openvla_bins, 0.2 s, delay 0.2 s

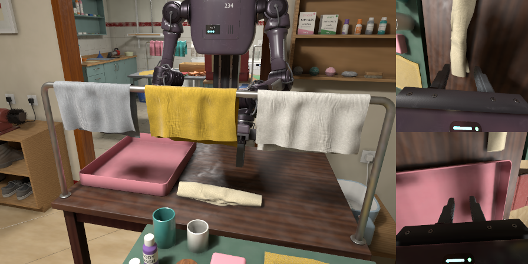R -111 3 1045, -7 100 2, -22 0 -98, 29. L 136 100 873, -9 100 -4, 22 6 97, 48. Base. Camera 510, 0 -94 -35

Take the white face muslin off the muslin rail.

128 128 128 128 128 128 68 131 125 129 126 128 127 112 128 128 128
